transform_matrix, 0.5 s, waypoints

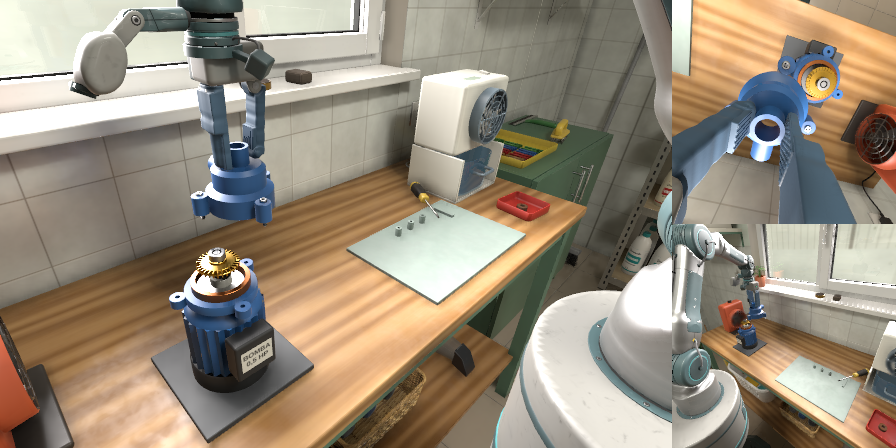R 421 441 333, 1 0 -100, -39 92 -1, 33. Base. Camera -127 487 539, 81 -31 -50, -35 -94 3
matrix: -0.919 -0.394 0.010 0.421 -0.394 0.919 -0.004 0.441 -0.008 -0.008 -1.000 0.333; gripper: 0.033
base: 0.000 0.000 0.000

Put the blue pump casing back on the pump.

matrix: -0.918 -0.396 0.011 0.380 -0.396 0.918 -0.002 0.501 -0.010 -0.006 -1.000 0.330; gripper: 0.000
